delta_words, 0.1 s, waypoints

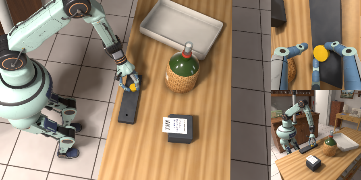R -4 1328 762, 40 78 -47, -50 62 61, 46, tips 0 -30 147, 28 16 147, -28 16 147. Base. Camera 1381, 0 87 49, 100 0 0

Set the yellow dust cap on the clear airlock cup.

R up 2 tipaway 0 close 3t500500500i497500500m504500499 B500500500
